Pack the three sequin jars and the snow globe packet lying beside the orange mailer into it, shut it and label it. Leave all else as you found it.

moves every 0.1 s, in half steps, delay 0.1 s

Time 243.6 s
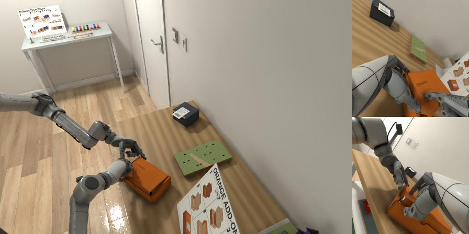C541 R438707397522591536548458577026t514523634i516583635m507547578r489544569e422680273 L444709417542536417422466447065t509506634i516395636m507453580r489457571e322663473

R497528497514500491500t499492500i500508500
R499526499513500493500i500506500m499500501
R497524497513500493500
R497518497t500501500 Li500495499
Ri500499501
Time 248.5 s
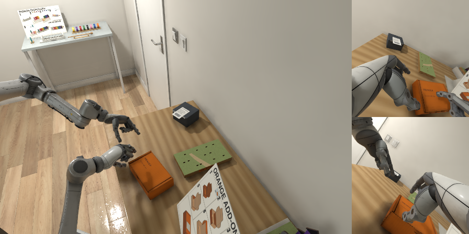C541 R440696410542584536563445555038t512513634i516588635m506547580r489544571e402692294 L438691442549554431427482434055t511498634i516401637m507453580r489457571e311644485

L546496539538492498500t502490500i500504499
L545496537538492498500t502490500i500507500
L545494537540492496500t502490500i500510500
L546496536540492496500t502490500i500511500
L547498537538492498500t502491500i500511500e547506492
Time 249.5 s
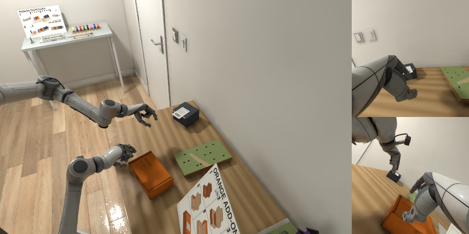C541 R440696410542584536563445555038t512513634i516588635m506547580r489544571e402693294 L464692467557581489436536432017t515472634i517425636m507454580r489457571e335646483

L546500536537492496500t500492498i501512497m500499498r500500499
L546500536538492498500t500499500i500502500m500499500r500500501
L545500534538492498500t500495499i500506499r500500499
L546500536538492495500t499503501i499496501r500500501e553512471
L545502534537494496500
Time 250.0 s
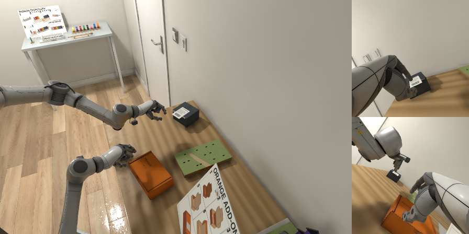C541 R440696410542584535563445555038t512513634i516588635m506547580r489544571e402692294 L477693479559578522442559445010t515468633i517432635m507453580r489457571e348650477

L543500533535494498500
L533500526528494497500t500501500
L520498517518496498500
L509498508510498498500
hold
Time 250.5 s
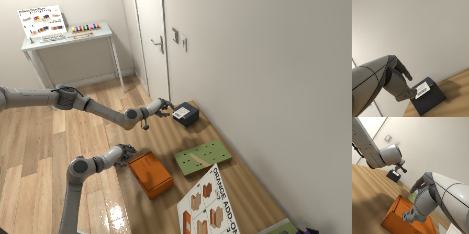C541 R440696410542584536563445555038t512513634i516588635m506547580r489544571e402692294 L486693488559569543445573459014t515471634i516429635m507452580r489457572e359652470

hold
hold
L507512504
L517528511
L521534512
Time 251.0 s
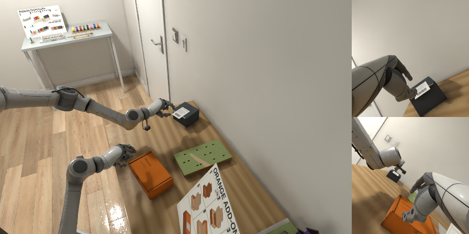C541 R440696410542584536563445555038t512513634i516588635m506547580r489544571e402692294 L488695489559568544446573459014t515471634i516429635m507452580r489457572e360652469

L520532511
L516528510
L513522510
L511520508
L511518505
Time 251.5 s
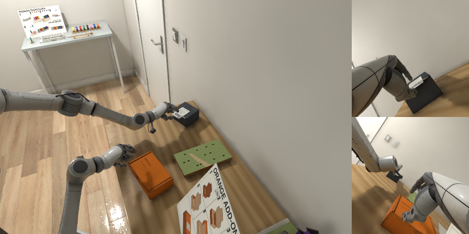C541 R440696410542584536563445555038t512513634i516588635m506547580r489544571e402692294 L493704493559568544446573459014t515471634i516429635m507452580r489457572e368655462

hold
L500500497
hold
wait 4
L497494497
hold
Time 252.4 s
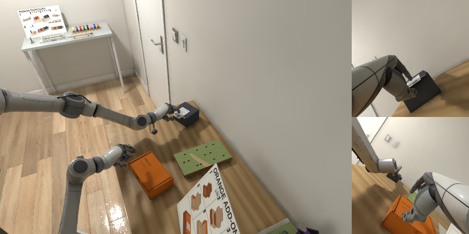C541 R440696410542584536563445555038t512513634i516588635m506547580r489544571e402692294 L494706494559568543445573459014t515471634i516429635m507452580r489457572e371655459

hold
hold
Lt501497500i500503500
L499498496t501495500i500504500
Li500504500
Lt500496500i500504500
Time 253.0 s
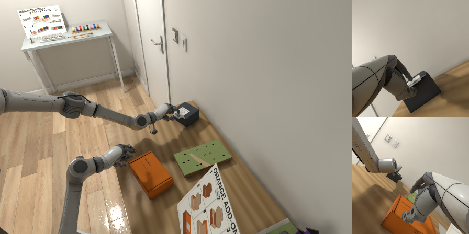C541 R440696410542584536563445555038t512513634i516588635m506547580r489544571e402692294 L494706494559568543445573459009t516468634i516432635m507453580r489457572e371655459

Lt501497500i501504500
Lt501497500i501505500
Lt501496500i501505500
Li500504500
Lt500497500i500505500
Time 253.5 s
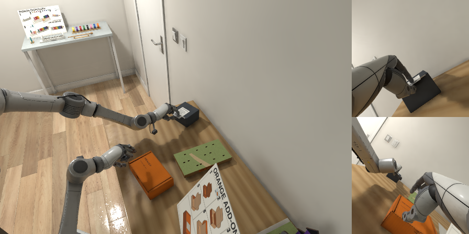C541 R440696410542584536563445555038t512513634i516588635m506547580r489544571e402692294 L494706494559568543446573459001t516462634i518438636m507453580r489457572e371655459

Lt501496500i499500500
Li500499500
Lt501495500
Lt501495500
Lt500497499i501506499r500500499
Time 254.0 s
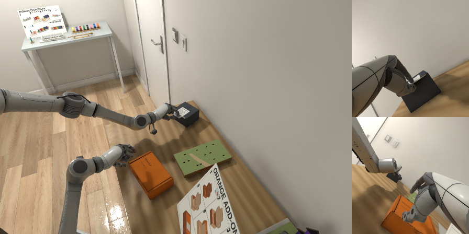C541 R440696410542584536563445555038t512513634i516588635m506547580r489544571e402692294 L494706493559568543445573459000t517460635i517437636m507453580r489457572e370655459

Lt501493497i502510497m500500498r500500497
Lt501489496i502514495m500500496
Lt501490496r500500497
Lt500492497m500500497r500500497
Lt500494498m500500497r500500497
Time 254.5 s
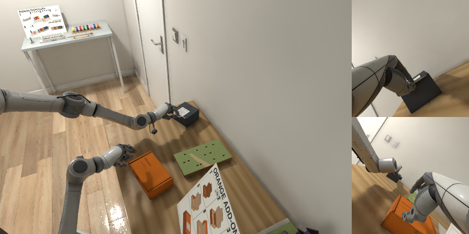C541 R440696410542584536563445555038t512513634i516588635m506547580r489544571e402692294 L494705494559568544446574459000t518456633i517440635m507452576r489457568e370655459

Lt500494498i502511496m500500497r500500497
L497492494t500494498m500500497r500499497
L494476492t500493498m500500497r500499497e493490516
L490460487t500494498i502511496m500500497r500499497
L484448485t500493498m500500497r500499497
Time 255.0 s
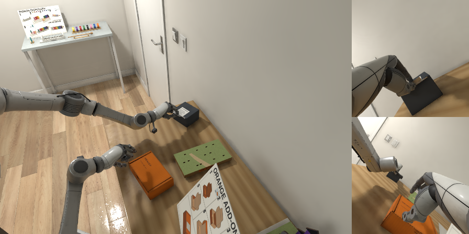C541 R440696410542584536563445555038t512513634i516588635m506547580r489544571e402693294 L494703493559568543445573459000t518455633i518443635m507452572r489456563e370654461

L483442483t500493498i501508497m500500497
L483440481t500493498m500499497r500499498
L484444482t500493498r500499499
L487454485t500493498e489482520
L491470489t500493498r500499500
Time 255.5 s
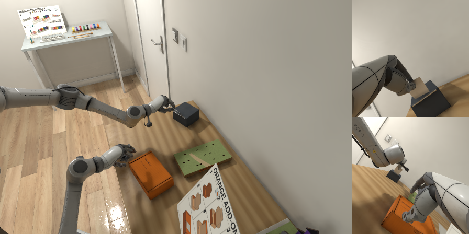C541 R440696410542584536563445555038t512513634i516588635m506547580r489544571e402693294 L489688489559568543445573459000t518455633i518443635m507451568r489454560e362651469

L496484493t500493498i502509497
Lt500493498
Lt500493497
Lt500492497i501510496
R507498493501498504500t500501500i500496500 L493498482t500492497
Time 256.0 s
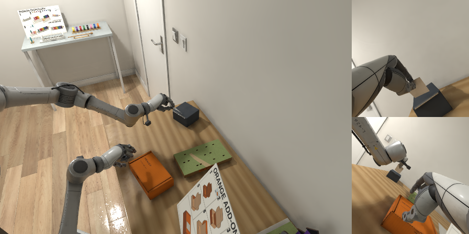C541 R440696410542584536563445555038t512513634i516588635m506547580r489544571e402693294 L489686488559568543445573459000t518455633i519443635m507451568r489453560e361649471

R524498484503496514500t501503500i500495500 L485498455501502499500t500492497
R541498475505494524500i500495500 L477498425t500492497
R553498468506492528500i500495500 L471500403503502497500t500492497e493524487
R559498465506490531500t500502500i500495500 L468502392503502497500t500492498e495526482
R562498465506488534500i500495500 L467502390503502497500t500492498e500530477
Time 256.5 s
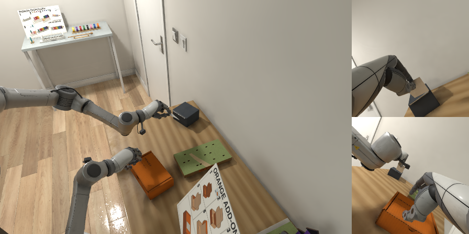C541 R449697406524588540569455557032t513516634i516582635m506547580r489544571e408690288 L483686471561566543446575461000t518455633i518443635m507451568r489453560e358653470

R562498465506488534500t501503500i500496500 L467502390503502497500t500491497e501532473
R562498465506490534500t501504500i500496500 L467502390503504497500t500491497e505534469
R562498465506490534500t501504500i500496500 L465502392503504497500t500492497e506534465
R560500466506490534500t501504500i500496500 L465502392504502496500t500492497e511536460
R560500466506490534500t501504500i500496500 L467502390504502496500t500492497e512536456
